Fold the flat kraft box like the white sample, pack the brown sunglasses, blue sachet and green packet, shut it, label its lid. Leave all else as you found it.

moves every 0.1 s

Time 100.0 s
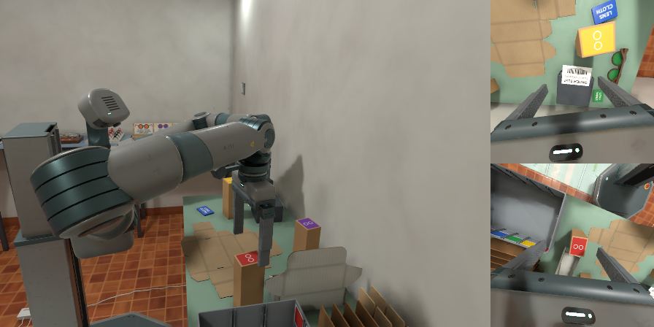C519 R505605403500600500458500591128e446544336 L514623534500600500459500591128e450567587

R499502498 L499501499
R499500497 L499499498
R499497497e509484512 L499497498e500503503
R499493497e509480512 L499493498e500499503
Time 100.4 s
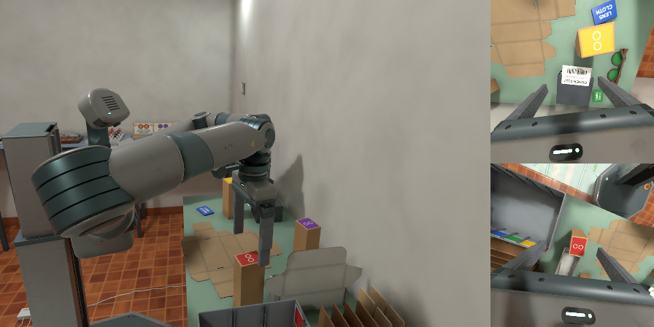C519 R505604403500600500459500591128e447544336 L514623534500600500459500591128e450567587

R499489497e509476512 L500488498e500494503
R499485497e509472512 L500484499e501491503
R499481497e509467512 L499480499e501487503
R499476498e509463512 L499476498e500483503
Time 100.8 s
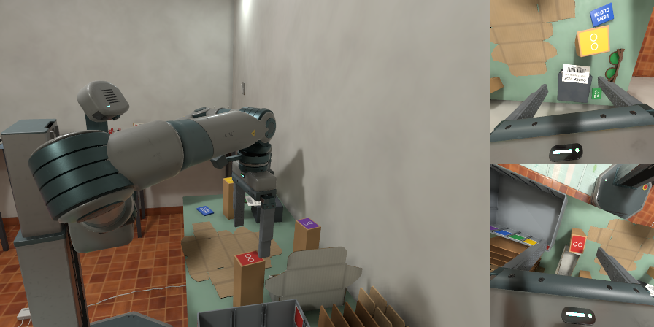C519 R505598403500600500459500591128e447539336 L514617534500600500459500591128e450562587

R498473498e508461513 L499473498e500480503
R498469497e507460514 L499469498e500478502
R499472497e508461513 L499471498e500480502
R499474497e509462513 L499474498e500481503
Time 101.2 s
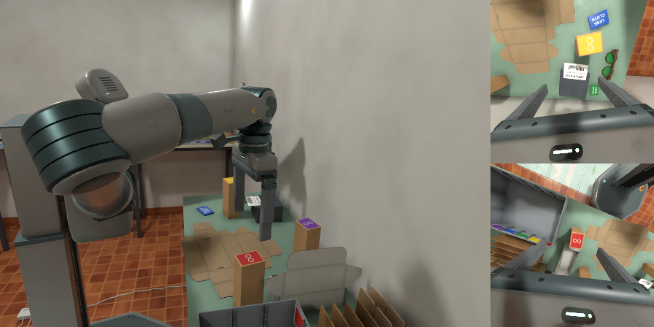C519 R505588403500600500459500591128e446529336 L514606534500600500459500591128e450552587

R499477497e509463512 L500477498e501483503
R499477497e509462512 L500477498e501482503
R499476497e509461512 L500475498e501481503
R498473497e509460513 L499472498e500479503
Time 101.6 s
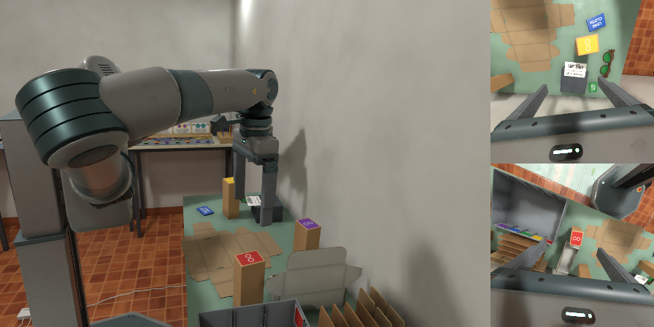C519 R505579403500600500459500591128e446521336 L514598534500600500459500591128e450544587

R498474497e509461513 L499473499e500481504
R499476497e509462513 L499475499e500482504
R499477497e509462513 L499477499e500483504
R499477497e510462513 L499477498e500483503
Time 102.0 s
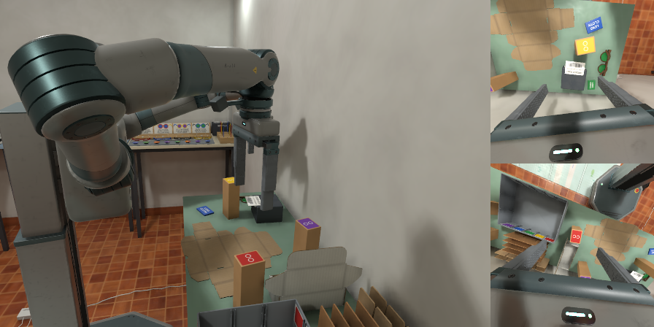C519 R505570403500600500459500591128e446512336 L514589534500600500459500591128e450535587

R499475497e509461513 L499475498e500481503
R499475497e509461513 L499474498e500481503
R499475497e509461513 L499475498e501482503
R498476497e510461513 L499476498e501483503
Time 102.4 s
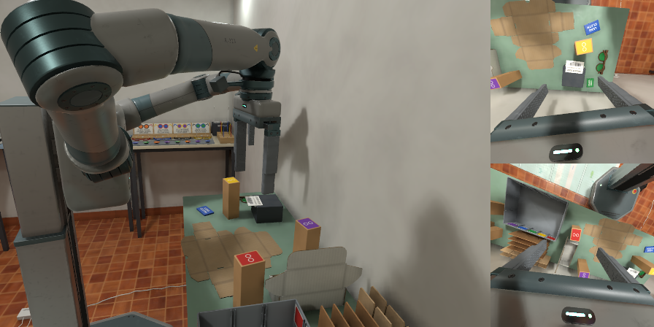C519 R505561403500600500459500591128e446503336 L514580534500600500459500591128e450526587

R498476496e510461513 L499476498e501482503
R499475496e510460513 L500474498e500481503
R499475496e510460513 L499474498e500480503
R499475497e510460514 L499474498e500481503
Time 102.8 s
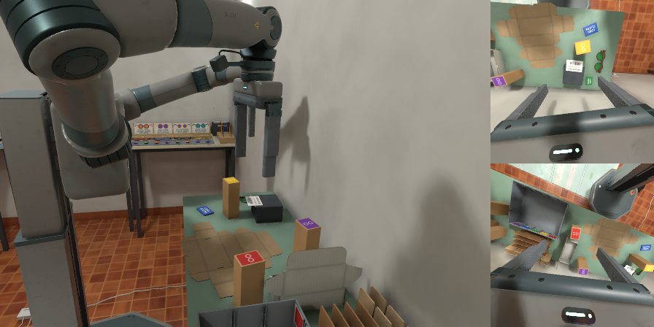C519 R505552403500600500459500591128e446494336 L514571534500600500459500591128e450517587

R498476497e510461514 L499476498e500482503
R498477497e510461514 L499476498e501483503
R499475497e510460514 L500475498e501482503
R499476496e510460514 L499475498e501482504
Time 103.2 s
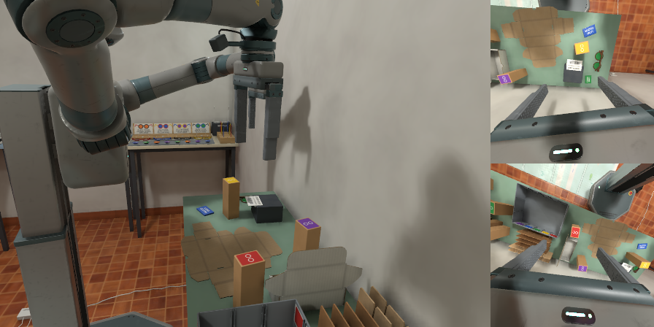C519 R505544403500600500459500591128e446486336 L514562534500600500459500591128e450508587

R499475496e510460514 L499475498e500481504
R498475496e510460514 L499475498e500482504
R498475497e511460514 L499475498e500481503
R499475497e511460514 L499475498e501482503
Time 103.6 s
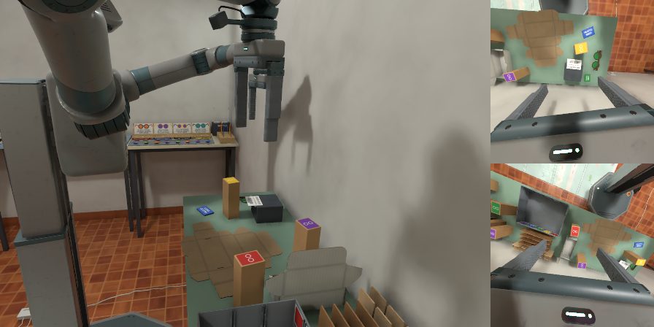C519 R505535403500600500459500591128e446477336 L514554534500600500459500591128e450499587

R499475497e511459515 L499474498e501481503
R499475496e510459515 L499474497e501481503
R498475496e510459515 L500474497e500481503
R498476496e510460514 L499476497e500482503
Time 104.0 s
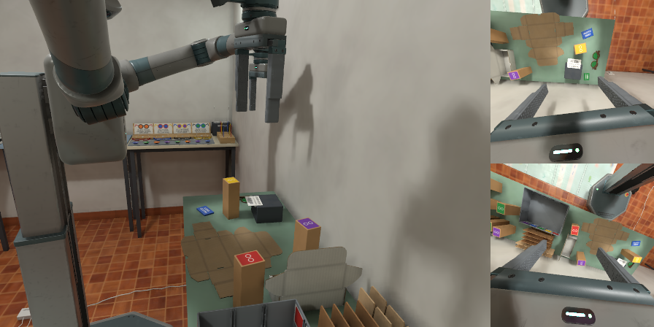C519 R505526403500600500459500591128e446468335 L514545534500600500459500591128e450490587

R498476496e511460515 L499476498e500483504
R499477496e511460515 L499477498e500483504
R499477496e511460515 L499477498e500484504
R499479496e512461514 L499478498e501484504
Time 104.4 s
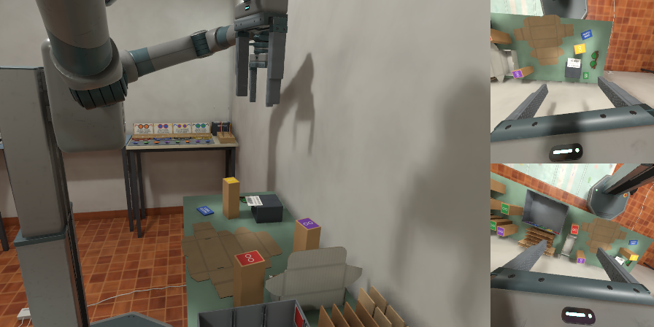C519 R505518403500600500459500591128e446459335 L514536534500600500459500591128e450482587

R498481496e513462513 L499481498e501486505
R498486496e512467514 L499485498e501490505
R498490496e512472515 L499490498e500496504
Re511478516
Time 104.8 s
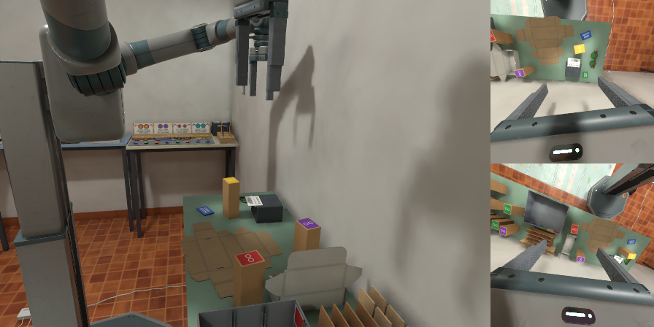C519 R505513403500600500458500591128e446453335 L514531534500600500459500591128e450476587

hold
hold
hold
B496496494
B486487480
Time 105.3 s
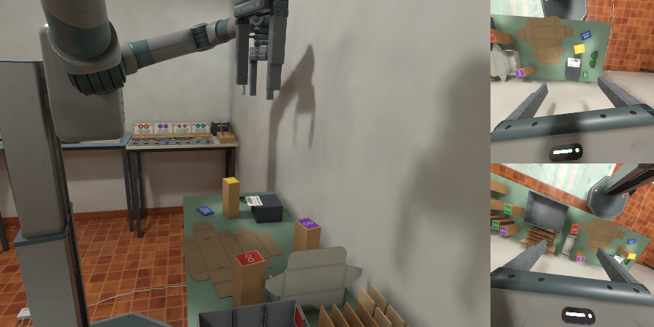C519 R505512402500600500459500591128e445453334 L514531534500600500459500591128e451475586

R498500493 B473476464
L497497488 B463469453
B460466448
B463468451
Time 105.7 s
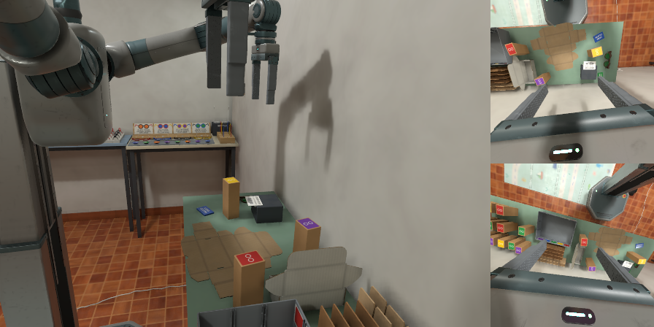C519 R487513369500600500470500596128e419454309 L513531498500600500471500596128e457475559

R497498500 B472476463
B485488479
hold
hold
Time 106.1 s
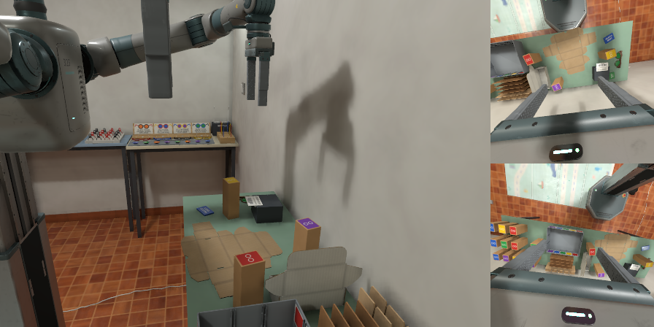C519 R473511353501600500478500597128e406451299 L509530480501600500478500598128e459476544

hold
R501505486
hold
hold
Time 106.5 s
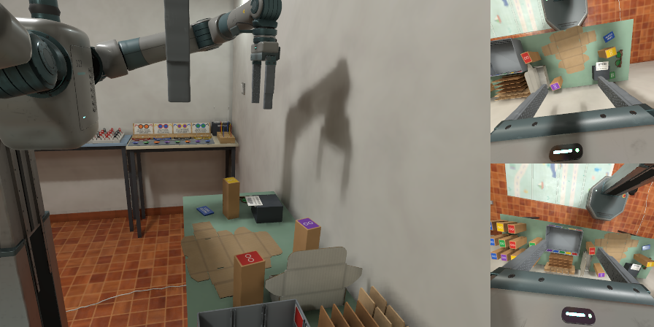C519 R477513353499600500478500597128e406454298 L511531480500600500478500598128e460475541

hold
hold
R501500502
hold
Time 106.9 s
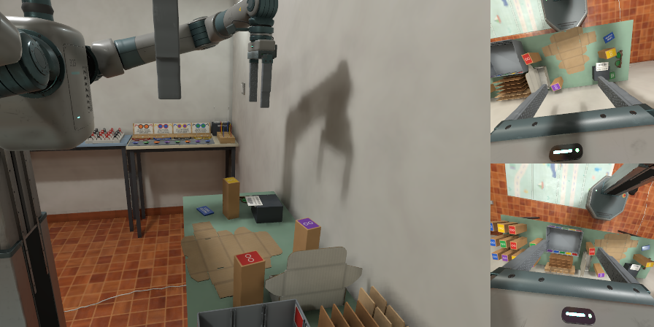C519 R475512354500600500478500597128e406453298 L510531481500600500478500598128e460476542

hold
hold
R498502495 L498500496
R498501499500500500500 L498501499499500500500
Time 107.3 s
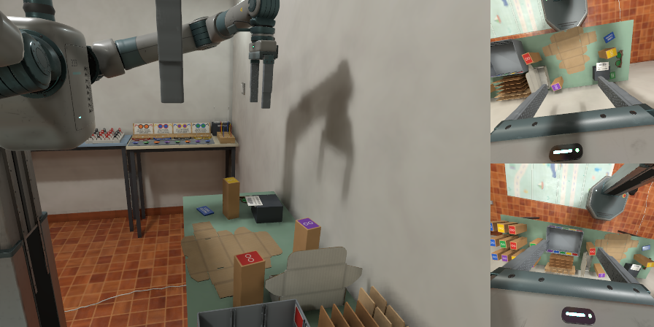C519 R476513352500600500478500597128e406454298 L510531479500600500478500598128e460476541

L497502498498499501500
R498500500 L496504493496498501500
L494506485493497502500e496507516
L492507477491495503500e495508517
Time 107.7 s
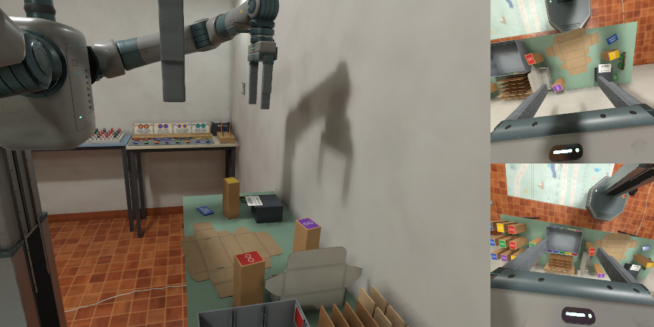C519 R476513354499600500477500597128e406453298 L509532478499600496476504597128e460477542

L490508471488494504500e495508518
L488508467486492506500e495511519
L486508464483491507500e495515522
L484506460481489509500e495516522
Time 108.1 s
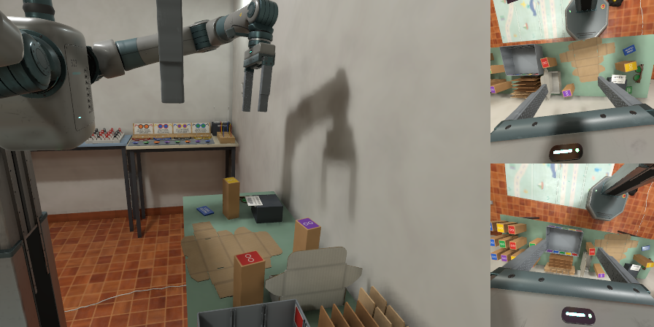C519 R476513353499600500477500597128e406453298 L505535467493598480467517593128e460478544

L482503456479487511500e495517522
L481499452478484514500e495516521
L481495449476482516500e494520524
L482490448475480519500e494521524
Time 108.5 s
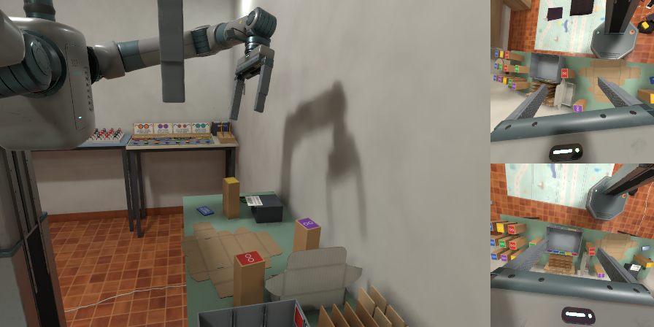C519 R476513354499600500477500597128e406453298 L499535452485587454448532579128e460482547

L484485449474477522500e494522524
L488480452474475525500e492522526
L493475455474473528500e492524526
L500472459474471532500e491526527
